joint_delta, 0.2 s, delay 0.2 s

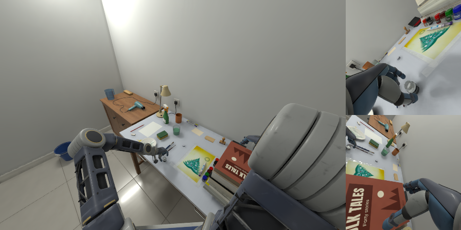R joints 40 0 -14 125 47 42 -86, 496 -381 346, 0 0 -100, 100 0 0, 81, tips 13 -10 103, 18 89 104, 3 90 105, -11 90 102. L joints 38 68 47 109 -34 -1 -32, 699 34 41, -2 -17 -99, -66 74 -12, 29, tips 13 -11 105, 13 -68 105, 5 -37 61, -8 -34 54. Torso joints 535. Camera 151 -4 795, 83 -4 -56, -5 -100 0

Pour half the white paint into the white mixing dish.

L493484494506508495508499t500500500i500499500m500500501r500500501
